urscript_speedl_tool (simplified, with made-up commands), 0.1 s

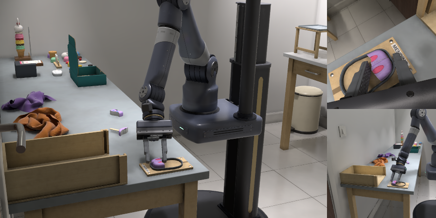R -17 540 1179, 8 70 -71, -99 0 -11, 40. Base. Camera 1321, 0 31 95, 100 -1 0

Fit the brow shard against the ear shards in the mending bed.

speedl(in_tool([0.037, -0.001, -0.035, 0.00, 0.00, 0.00]), a=5)
rq_move(161)
set_base([0.000, 0.000, 0.00])
